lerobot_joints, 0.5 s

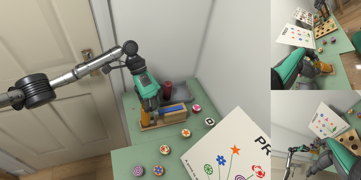R joints 2 22 -8 113 92 -50 42, 440 -46 241, -13 99 10, 95 15 -26, 96, tips 15 -12 123, 21 106 124, 4 106 125, -13 107 122, -28 104 102. L joints 47 40 -14 62 75 -94 -72, 544 366 151, -1 2 -100, -35 94 2, 23, tips 14 -28 124, 24 -65 125, 6 -66 126, -10 -43 56, -22 -41 51. Torso joints 318. Base. Camera 473 -11 691, 7 65 -76, 98 -19 -7
{"right_j1.pos": 1.6, "right_j2.pos": 22.5, "right_j3.pos": -7.6, "right_j4.pos": 112.8, "right_j5.pos": 92.0, "right_j6.pos": -50.1, "right_j7.pos": 41.8, "right_grip.pos": 100, "right_thumb_x.pos": 14.9, "right_thumb_y.pos": -12.0, "right_thumb_z.pos": 123.1, "right_index_x.pos": 21.1, "right_index_y.pos": 105.6, "right_index_z.pos": 124.2, "right_middle_x.pos": 3.9, "right_middle_y.pos": 106.3, "right_middle_z.pos": 125.3, "right_ring_x.pos": -12.6, "right_ring_y.pos": 106.7, "right_ring_z.pos": 121.6, "right_little_x.pos": -28.1, "right_little_y.pos": 104.4, "right_little_z.pos": 102.2, "left_j1.pos": 46.7, "left_j2.pos": 39.9, "left_j3.pos": -14.1, "left_j4.pos": 62.2, "left_j5.pos": 74.5, "left_j6.pos": -93.7, "left_j7.pos": -71.9, "left_grip.pos": 24, "left_thumb_x.pos": 14.0, "left_thumb_y.pos": -27.7, "left_thumb_z.pos": 124.4, "left_index_x.pos": 24.4, "left_index_y.pos": -65.4, "left_index_z.pos": 125.2, "left_middle_x.pos": 5.9, "left_middle_y.pos": -66.4, "left_middle_z.pos": 125.5, "left_ring_x.pos": -10.5, "left_ring_y.pos": -42.6, "left_ring_z.pos": 56.1, "left_little_x.pos": -22.0, "left_little_y.pos": -41.5, "left_little_z.pos": 51.2, "t1.pos": 317.9, "forward.pos": 0.0, "left.pos": 0.0, "turn_left.pos": 0.0}

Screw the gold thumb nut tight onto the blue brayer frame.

{"right_j1.pos": 1.6, "right_j2.pos": 22.4, "right_j3.pos": -7.6, "right_j4.pos": 112.8, "right_j5.pos": 92.0, "right_j6.pos": -50.1, "right_j7.pos": 41.8, "right_grip.pos": 100, "right_thumb_x.pos": 14.9, "right_thumb_y.pos": -12.0, "right_thumb_z.pos": 123.1, "right_index_x.pos": 21.1, "right_index_y.pos": 105.6, "right_index_z.pos": 124.3, "right_middle_x.pos": 3.9, "right_middle_y.pos": 106.3, "right_middle_z.pos": 125.3, "right_ring_x.pos": -12.6, "right_ring_y.pos": 106.7, "right_ring_z.pos": 121.6, "right_little_x.pos": -28.1, "right_little_y.pos": 104.3, "right_little_z.pos": 102.2, "left_j1.pos": 23.6, "left_j2.pos": 40.6, "left_j3.pos": -4.2, "left_j4.pos": 96.6, "left_j5.pos": 41.0, "left_j6.pos": -75.9, "left_j7.pos": 2.0, "left_grip.pos": 34, "left_thumb_x.pos": 14.7, "left_thumb_y.pos": -23.1, "left_thumb_z.pos": 124.3, "left_index_x.pos": 24.3, "left_index_y.pos": -70.1, "left_index_z.pos": 125.2, "left_middle_x.pos": 5.9, "left_middle_y.pos": -70.5, "left_middle_z.pos": 125.6, "left_ring_x.pos": -10.5, "left_ring_y.pos": -42.1, "left_ring_z.pos": 58.6, "left_little_x.pos": -21.3, "left_little_y.pos": -40.6, "left_little_z.pos": 51.9, "t1.pos": 318.1, "forward.pos": -0.1, "left.pos": -0.2, "turn_left.pos": 0.0}
